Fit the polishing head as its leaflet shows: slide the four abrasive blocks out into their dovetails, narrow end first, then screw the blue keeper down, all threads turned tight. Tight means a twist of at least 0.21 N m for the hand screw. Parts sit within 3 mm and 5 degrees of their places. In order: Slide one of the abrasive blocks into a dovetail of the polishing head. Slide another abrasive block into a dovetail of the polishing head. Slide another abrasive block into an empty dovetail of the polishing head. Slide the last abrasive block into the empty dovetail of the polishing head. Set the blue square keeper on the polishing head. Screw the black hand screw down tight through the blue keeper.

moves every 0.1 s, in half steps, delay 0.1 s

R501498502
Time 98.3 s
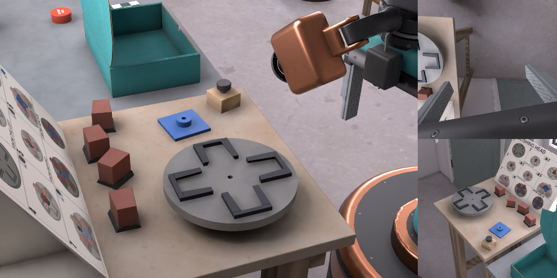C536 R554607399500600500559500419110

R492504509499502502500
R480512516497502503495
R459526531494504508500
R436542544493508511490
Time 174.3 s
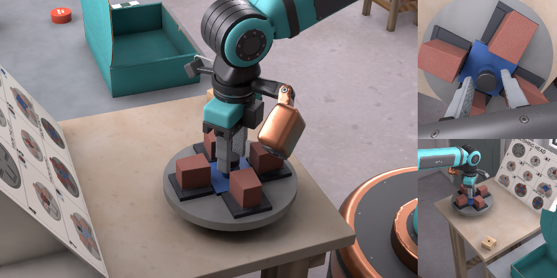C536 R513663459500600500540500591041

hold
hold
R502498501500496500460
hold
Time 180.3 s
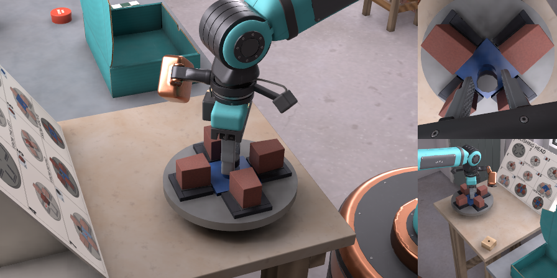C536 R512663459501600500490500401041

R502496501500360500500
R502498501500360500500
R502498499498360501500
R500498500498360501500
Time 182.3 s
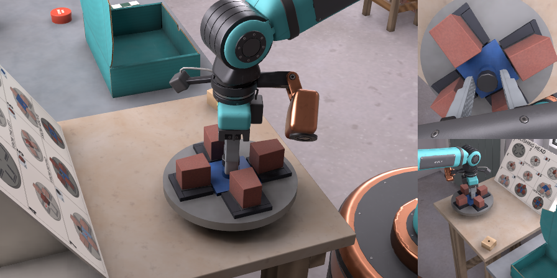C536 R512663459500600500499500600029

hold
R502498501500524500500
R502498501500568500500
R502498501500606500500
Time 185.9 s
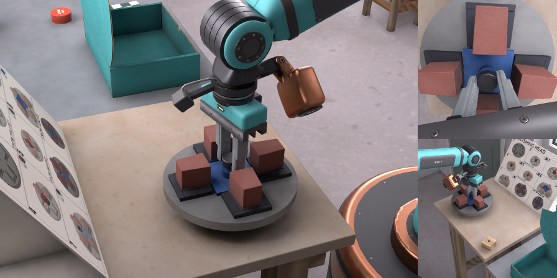C536 R512663459500600500441500581028

hold
hold
R500498500500500500500
R500498500500494500500
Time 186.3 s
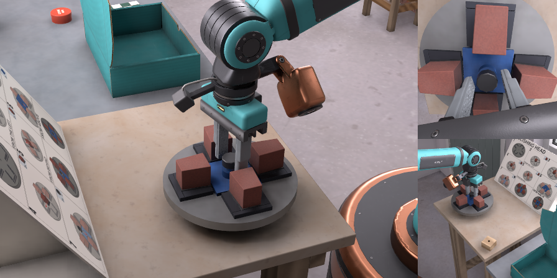C536 R513664459500600500441500580041

R502498499500456500500
R502496501500412500500
R502496501500380500500
R502498501500368500500
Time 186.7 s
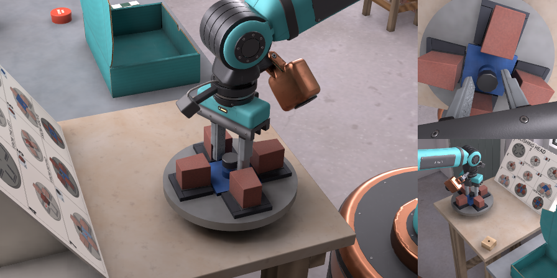C536 R513663459500600500415500552041

R502498499500364500500
R502498499500362500500
R502498499501362502500
R502498499501362502500
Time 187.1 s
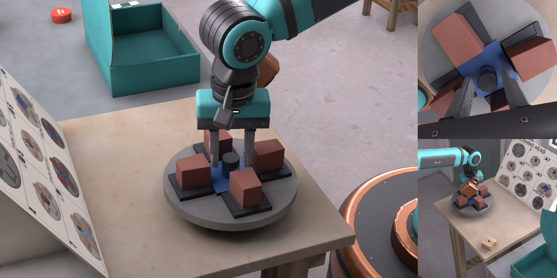C536 R513663459501600500401501486041

R502498501501362502500
R502498501500362500500
R502498501500360500500
R502496499500362500500
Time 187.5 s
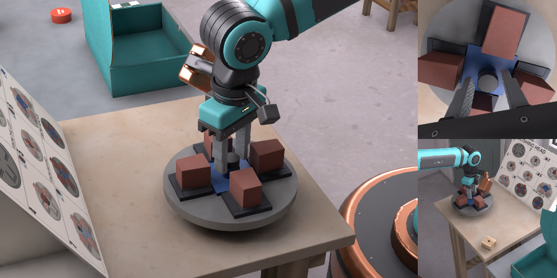C536 R513664459500600500441501419041

R502496499498362501500
R502496499498362501500
R501498502498362501500
R501498502499362502500
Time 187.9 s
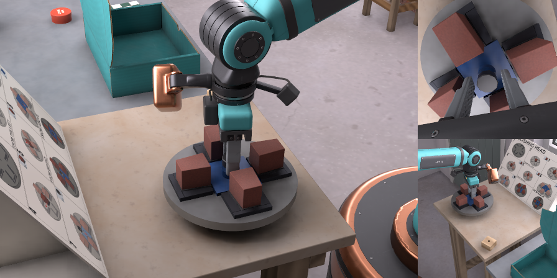C536 R513663459501600500517500402041

R501498502501362502500
R502498501500362500500
R502498499500362500500
R502498499500362500500
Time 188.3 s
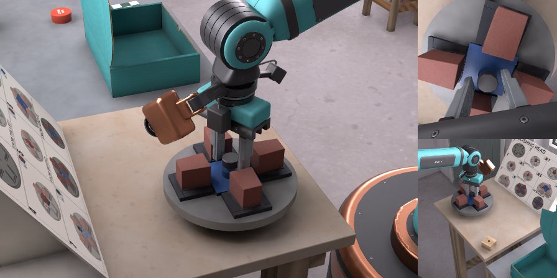C536 R512663459500600501583500444041

R502498499500362500500
R502498501500368500500
R502498501499406498500
R502498501499448498500
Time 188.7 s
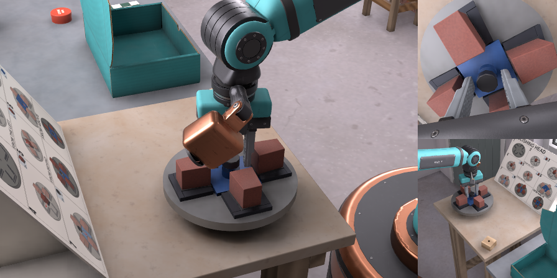C536 R512664459500600500598500518041

hold
R502498499500496500460
hold
hold
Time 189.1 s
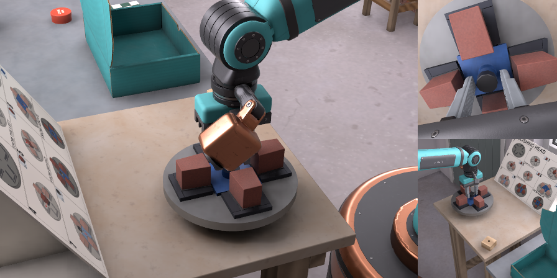C536 R512664459500600500595500532030

R502496501
R502496501500506500500
R502496501500540500500
R502496501500580500500
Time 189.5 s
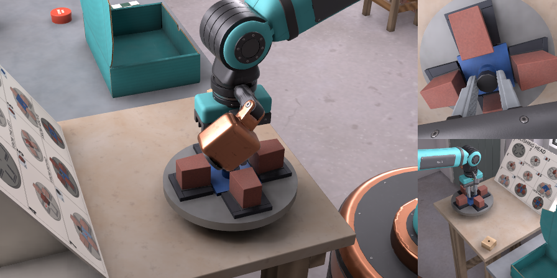C536 R512664459500600500597500526028

R502496501500610500500
R502496501500624500500
R502496501500626500500
R502498501500628500500
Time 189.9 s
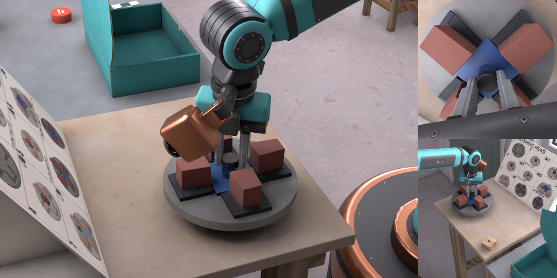C536 R512664459500600500595500469028

R502498501500628500500
R502498501500628500500
R502498501500628500500
R502498501500628500500
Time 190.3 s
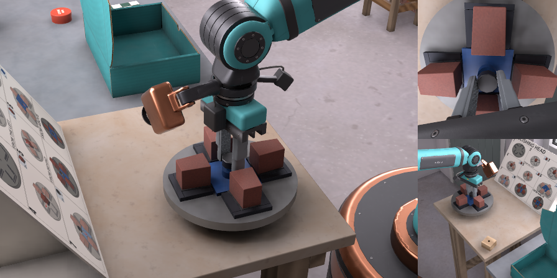C536 R512664459500600500550500413028

R502498501500628500500
R502498501500624500500
R502498501500610500500
R502498501500594500500
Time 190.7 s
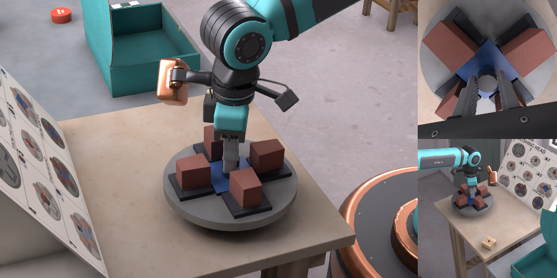C536 R512664459500600500472500404028

R502496501500580500500
R502496501500576500500
R502496501500574500500
R502496501500574500500
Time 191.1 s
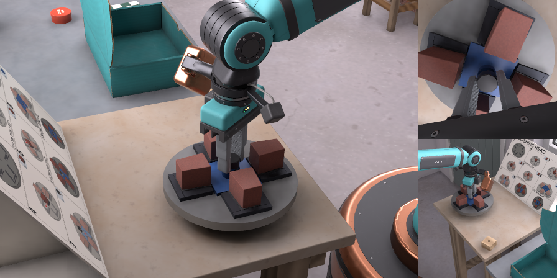C536 R512664459500600500437500423028

R502496501500574500500
R502496501500570500500
R502496501500552500500
hold
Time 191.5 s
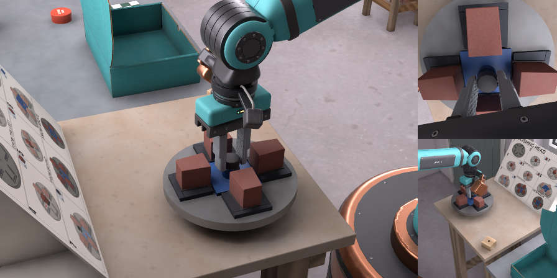C536 R513664459500600500411500453029

hold
hold
hold
hold
R502498501500502500516
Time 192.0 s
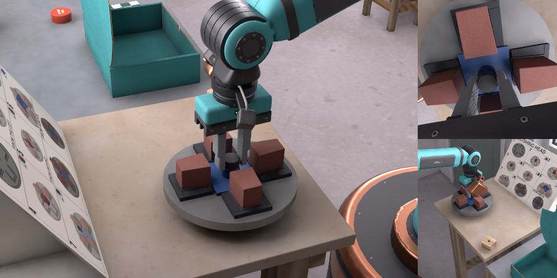C536 R512664459500600500408500460028

hold
hold
R501498502
R501488502
R501470502
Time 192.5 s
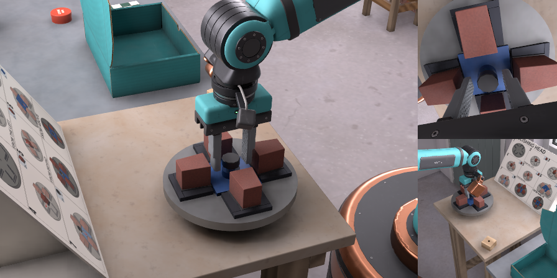C536 R513664459500600500408500461044

R504446501499500502500
R507420502498500507500
R516408506494500514503
R524412512489500526500
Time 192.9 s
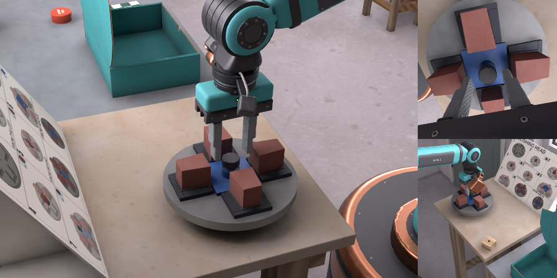C536 R513657459499600499408498461044

R531420514484500536510
R536430516481500541500
R536436516481500541509
R534440515480500539500
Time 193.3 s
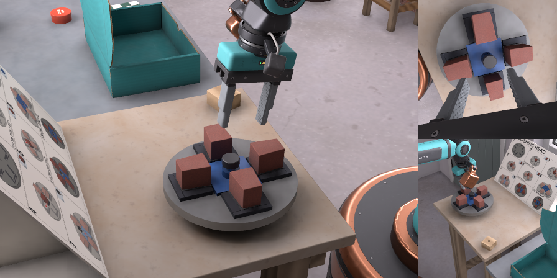C536 R517643461482598492410480462057

R531448514483500534504
R524458512487500527500
R517470508491500519500
hold
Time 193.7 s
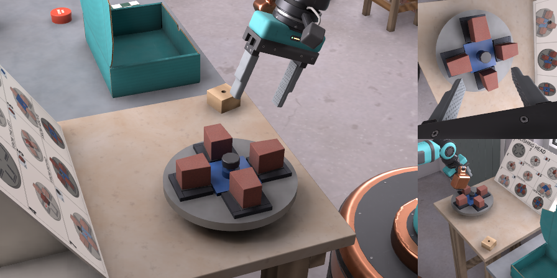C536 R522634463463591482416458465070

hold
R502496501
hold
hold
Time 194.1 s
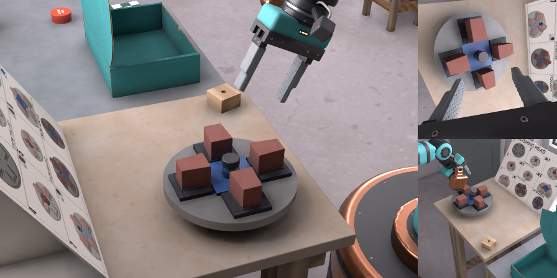C536 R523633464458589480418454466070

hold
hold
hold
hold
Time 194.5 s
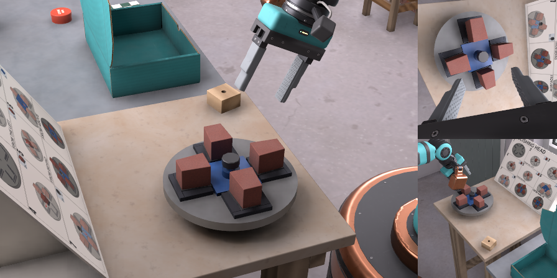C536 R523633464458589480418454466070

hold
hold
hold
hold
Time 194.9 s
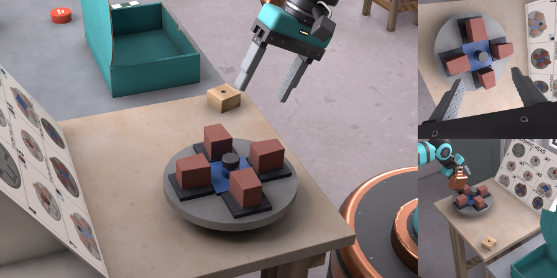C536 R523633464458589480418454466070

done
